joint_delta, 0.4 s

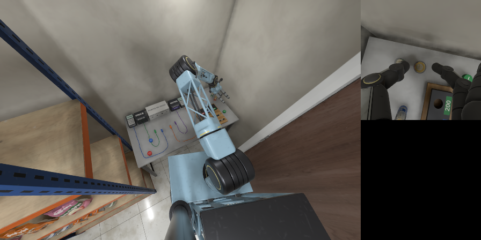R joints -15 75 -47 86 51 21 109, 834 -311 908, 20 -47 -86, -89 -45 4, 48, tips 0 -37 176, 30 124 158, 0 35 178, -30 124 158. Torso joints 690. Base. Camera 8 194 1826, 52 -7 -85, -14 -99 0

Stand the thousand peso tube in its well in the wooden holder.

R505518508488505492505499t500500500i500501499m500500500r500501499 B500500500
